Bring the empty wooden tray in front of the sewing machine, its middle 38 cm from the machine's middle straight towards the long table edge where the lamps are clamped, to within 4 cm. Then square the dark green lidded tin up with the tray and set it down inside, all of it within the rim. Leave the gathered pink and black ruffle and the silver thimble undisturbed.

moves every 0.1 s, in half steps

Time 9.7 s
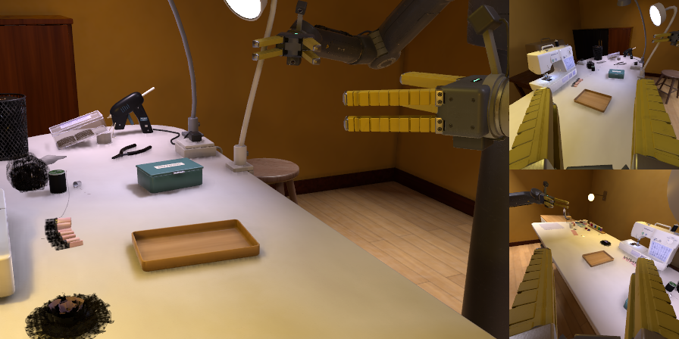C516 R519528585475507403403496525110e599535697 L537528428427507568568494573110e662540410

L500500500500500500497
L496504501499498498500
L487510503498498493490
L475520508496496484500
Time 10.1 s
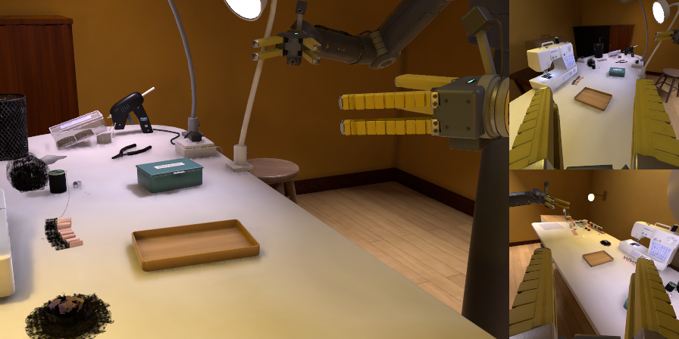C516 R519528585475507403403496525110e599535697 L536529428427509567567493574109e661539410

L464532511492492475483
L456540517491488471500
L450544517490486468490
L447548521490486468500
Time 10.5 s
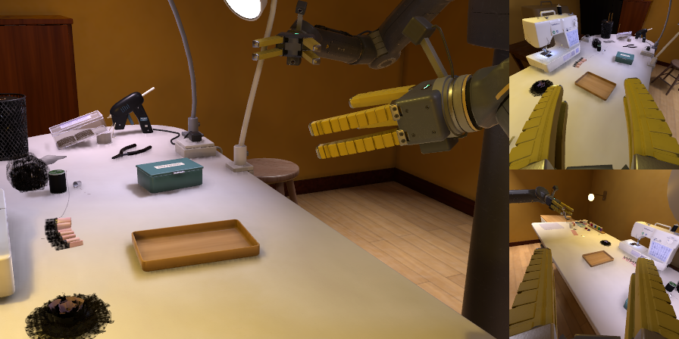C516 R519528585475507403403496525110e599535697 L526537431426528561559484579086e655532403

L448548523490484468487
L448550525490482468500e443472480
L448550525490482468486
L448552530491480471500
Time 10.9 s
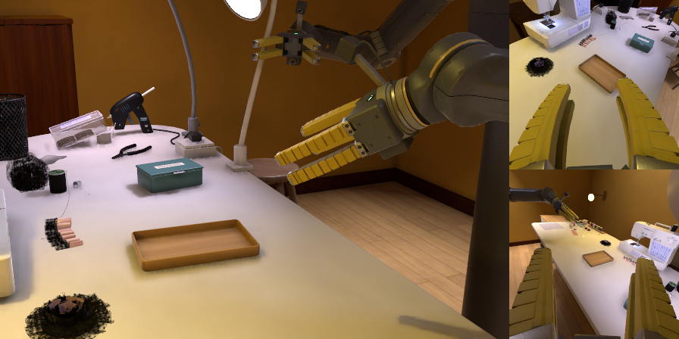C516 R519528585475507403403496525110e599535697 L513549437429551548543478588063e643526399

L448552532491478471486
L449552534493476473500
L449552534493476473486
L453552537493474473500
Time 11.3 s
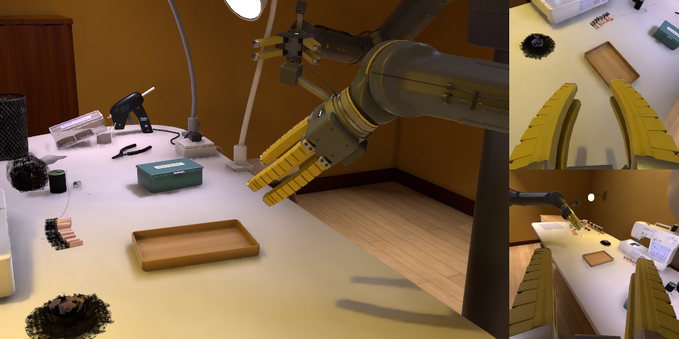C516 R519528585475507403403496525110e599535697 L504559444433565535525475594047e627529403

L452550539492474475488
L454550539494472478500
L457548538494472478500
L458546540494470478500
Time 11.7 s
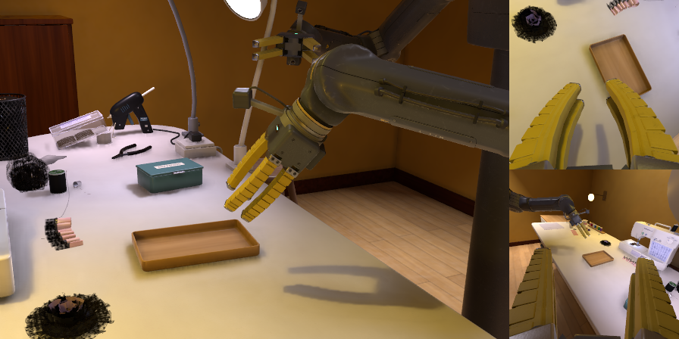C516 R519528585475507403403496525110e599535697 L492571453442579517498478597036e609535412

L460546541494470478500
L462546540495472480500e424500544
L465542536496472482500e426478530
L473532530498476485500e435468518
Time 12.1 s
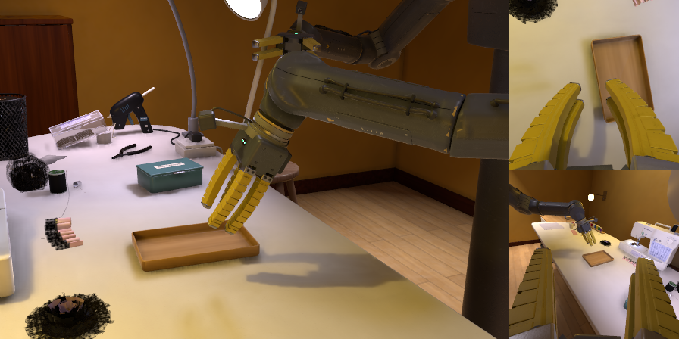C516 R519528585475507403403496525110e599535697 L484581462452587503474482595036e593535422

L482522522499484489500e451472514
L491512510500492494500e473484507
Le489494503
L499502502500500500500
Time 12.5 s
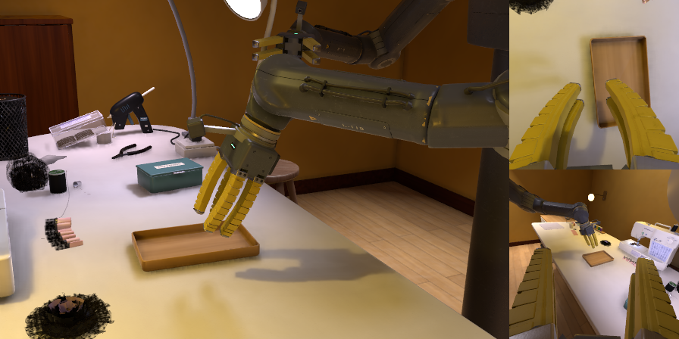C516 R519528585475507403403496525110e599535697 L483583464455589500468484594036e586531424

hold
hold
L496508501e496496501
L489524501e489492503
L479544501e481492509
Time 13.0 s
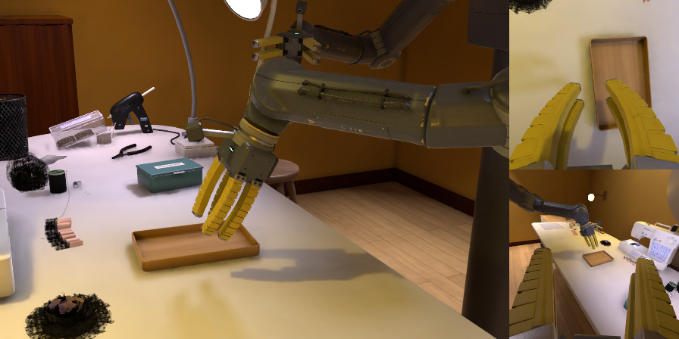C516 R519528585475507403403496525110e599535697 L481586464455589500469484594036e585531424

L469562498e474494518
L469562498e472494519
L476546498e478498519
L488526499
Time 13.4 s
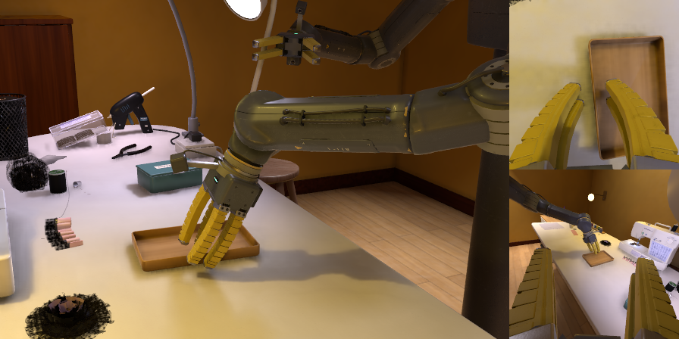C516 R519528585475507403403496525110e599535697 L475598464455589500469484594036e579530428

L496510499
hold
L500504500500500500463
hold
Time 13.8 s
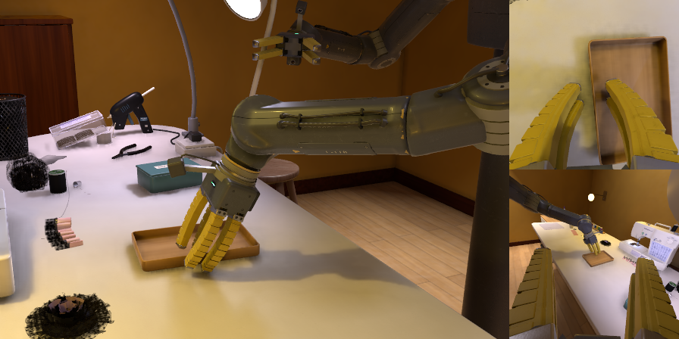C516 R519528585475507403403496525110e599535697 L475598464455589500469485594036e579530429

hold
L500504500
hold
hold
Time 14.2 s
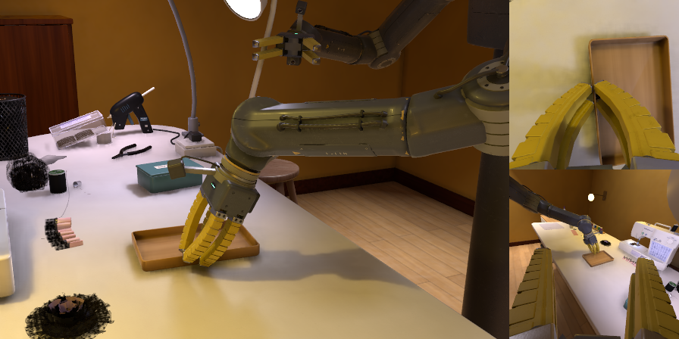C516 R519528585475507403403496525110e599535697 L475599464455589500469484594001e579530429

hold
hold
hold
L498498499
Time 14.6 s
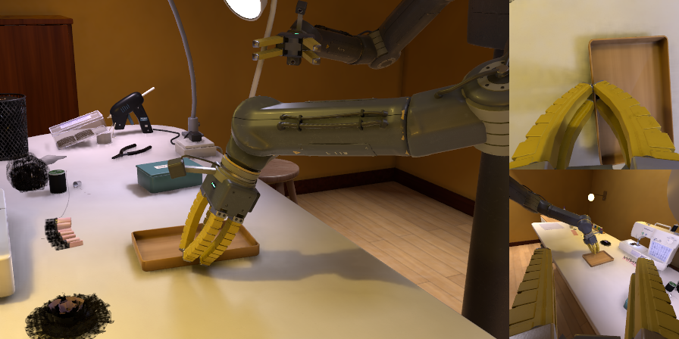C516 R519528585475507403403496525110e599535697 L475599464455589500469484594000e579530429

L498486499
L499470504500498500500
L497456518500488500500e482468491
L495452534500478500500e465456499
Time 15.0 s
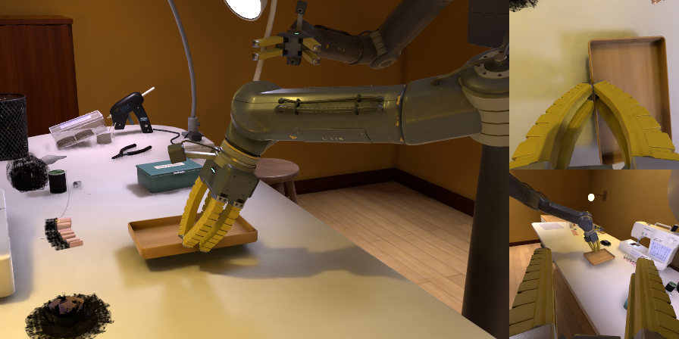C516 R519528585475507403403496525110e599535697 L474592466455589497463484592000e577527428

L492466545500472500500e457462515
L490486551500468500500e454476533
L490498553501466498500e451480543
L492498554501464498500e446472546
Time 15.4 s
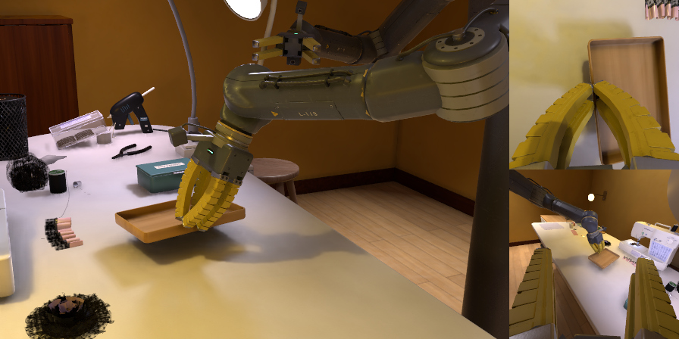C516 R519528585475507403403496525110e599535697 L473589477457589486442485580000e567521433

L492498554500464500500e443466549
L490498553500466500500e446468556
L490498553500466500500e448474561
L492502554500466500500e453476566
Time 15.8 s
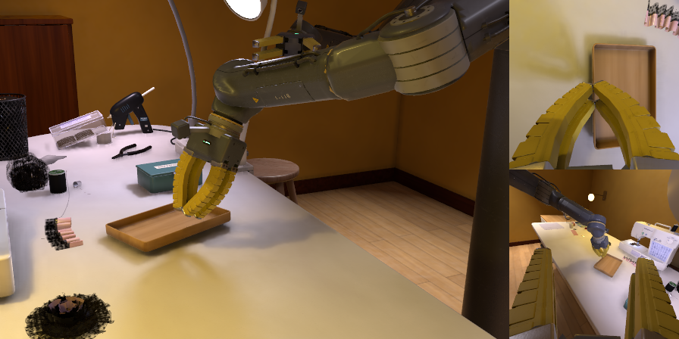C516 R519528585475507403403496525110e599535697 L471589489462589475423484562000e556514445

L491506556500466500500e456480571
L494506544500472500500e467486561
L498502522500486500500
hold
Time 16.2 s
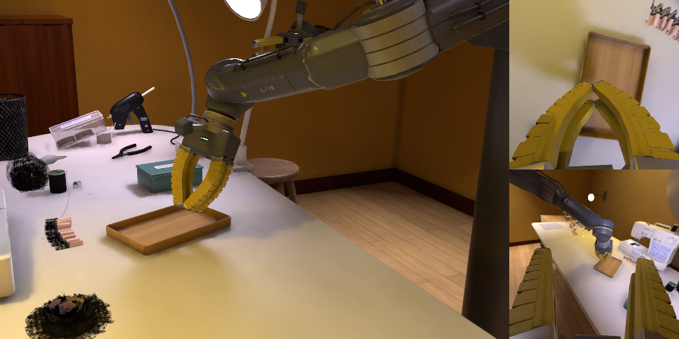C516 R519528585475507403403496525110e599535697 L470590496466589470414484549000e549511457

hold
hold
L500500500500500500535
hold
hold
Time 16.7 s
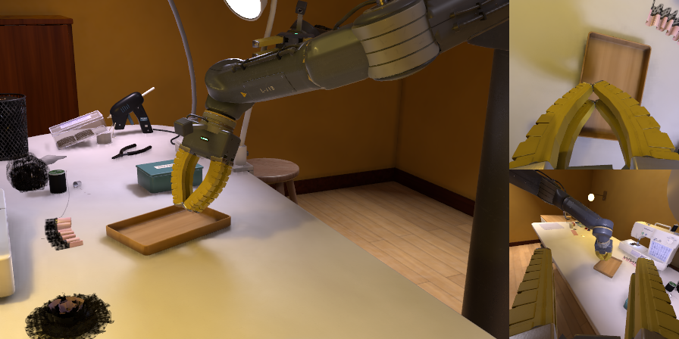C516 R519528585475507403403496525110e599535697 L470590496466589470414484549000e549511457

hold
hold
hold
hold
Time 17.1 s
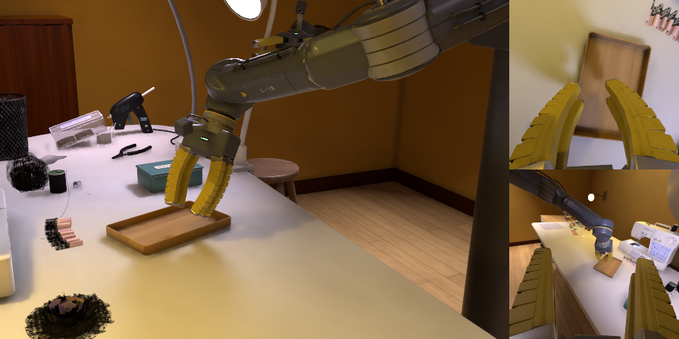C516 R519528585475507403403496525110e599535697 L470590496466589470414484549036e549511457

hold
L501500498500502500500
L498498491500506500500
L498498483500514500500e502484476
